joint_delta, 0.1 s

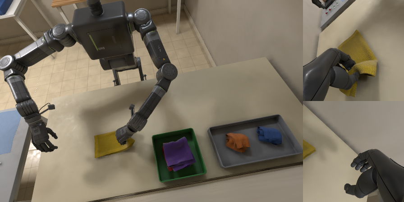R joints 68 70 -75 100 61 -41 28, 539 -354 153, 16 3 -99, 97 20 17, 47, tips 15 16 124, 21 78 125, 4 78 125, -13 78 121, -28 80 109. L joints 64 17 -68 63 89 -64 -51, 539 12 59, 0 0 -100, -9 100 0, 4, tips 18 -43 121, 22 -64 126, 4 -61 125, -13 -57 122, -28 -58 109. Torso joints 325. Base. Camera 824 210 910, -50 -2 -87, 14 99 -10

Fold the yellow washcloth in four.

R500500500500499500501501t500500500i500500500m500500500r500500500l500499500 L493515503521499507507496t500479490i498519493m500509496r500500499l500500500 B500500500
